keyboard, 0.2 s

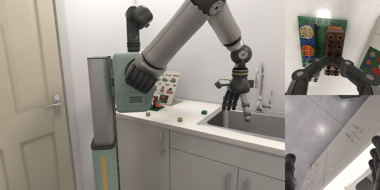R 382 270 831, 0 100 0, -7 0 100, 126, tips 0 -75 145, 23 74 147, 0 74 147, -23 74 147. L 63 360 1650, 1 100 0, 52 0 85, 1, tips 0 11 145, 23 -103 129, 0 -8 147, -23 -102 129. Base. Camera 468, -1 22 98, 100 3 0

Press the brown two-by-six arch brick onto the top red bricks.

L> f5 w1 x1 thumb 0 -3 0 middle 0 1 0
